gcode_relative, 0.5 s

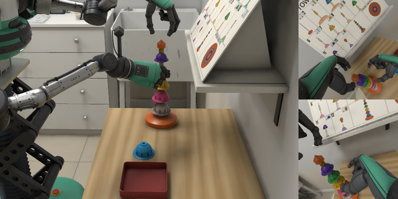R 570 -65 221, 22 81 -55, 96 -26 0, 36, tips 15 12 125, 15 82 125, 6 44 74, -10 40 66, -22 39 60. L 584 3 349, 0 1 -100, -96 27 0, 45, tips 15 -17 124, 23 -77 125, 6 -77 125, -10 -40 67, -21 -39 60. Base. Camera 590 -1102 653, -4 89 -45, 100 4 -1

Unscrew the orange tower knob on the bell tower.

T1 G91 G1 X-0.4 Y0.3 Z0.1
T2 G91 G1 X0.8 Y-0.2 Z-7.2 A0.0 B0.0 C0.0 S45.1
